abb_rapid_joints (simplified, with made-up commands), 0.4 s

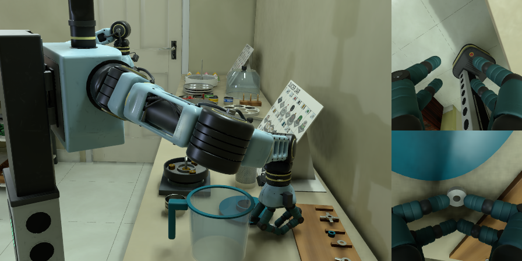R joints 61 81 -83 112 -107 76 -136, 389 -392 -2, -2 -10 -99, 98 -17 0, 14, tips 18 -15 108, 19 15 108, -19 6 108, -19 -7 108. L joints 123 106 -99 134 -80 112 -32, 289 391 215, 0 0 -100, 47 -88 0, 42, tips 18 29 131, 19 -29 131, -19 -29 131, -19 29 131. Torso joints 678. Base. Camera -199 -992 521, 48 82 -31, 87 -50 2
T_ROB_R: MoveAbsJ [61.4,80.8,-82.5,111.8,-106.6,76.5,-136.2], v10, fine, tool0;
T_ROB_R: g_MoveTo 14.5;
T_ROB_R: Set_thumb [18.5,-15.2,108.1];
T_ROB_R: Set_index [18.6,15.5,107.8];
T_ROB_R: Set_middle [-18.6,6.5,107.9];
T_ROB_R: Set_ring [-18.6,-6.7,107.9];
T_ROB_L: MoveAbsJ [122.5,106.2,-98.6,133.6,-80.3,112.1,-31.7], v10, fine, tool0;
T_ROB_L: g_MoveTo 41.9;
T_ROB_L: Set_thumb [18.4,29.1,131.1];
T_ROB_L: Set_index [18.6,-29.0,131.3];
T_ROB_L: Set_middle [-18.6,-29.4,130.9];
T_ROB_L: Set_ring [-18.6,29.0,131.3];
Set_torso [677.7];
Set_base [0.0,0.0,0.0];

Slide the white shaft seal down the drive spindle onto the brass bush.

T_ROB_R: MoveAbsJ [62.7,82.1,-81.0,113.5,-105.1,78.9,-136.6], v40, fine, tool0;
T_ROB_R: g_MoveTo 0.0;
T_ROB_R: Set_thumb [18.5,-12.3,107.0];
T_ROB_R: Set_index [18.6,11.5,106.3];
T_ROB_R: Set_middle [-18.6,2.2,105.8];
T_ROB_R: Set_ring [-18.6,-2.5,105.8];
T_ROB_L: g_MoveTo 42.5;
T_ROB_L: Set_thumb [18.4,29.1,131.2];
T_ROB_L: Set_index [18.6,-29.2,131.5];
T_ROB_L: Set_middle [-18.6,-30.0,131.3];
Set_base [0.1,-0.1,0.0];
